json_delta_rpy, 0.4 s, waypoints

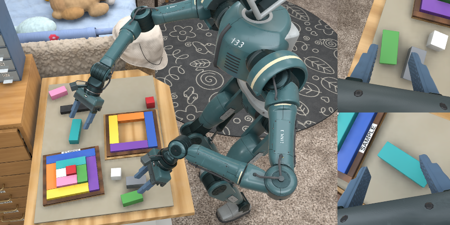R 672 -77 85, 57 32 -76, 48 -88 0, 74. L 527 271 104, 64 -6 -77, -9 -100 0, 47. Base. Camera 638 885 1163, -21 -62 -75, -95 32 0

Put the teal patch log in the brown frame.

{"right": {"position": {"x": 27.4, "y": 0.5, "z": -12.7}, "rotation": {"roll": 0.1, "pitch": -1.1, "yaw": 8.6}}, "left": {"position": {"x": 0.0, "y": -0.1, "z": -0.3}, "rotation": {"roll": 0.0, "pitch": 0.0, "yaw": -0.4}}, "base": {"forward": -0.1, "left": 0.0, "turn_left": 0.0}}
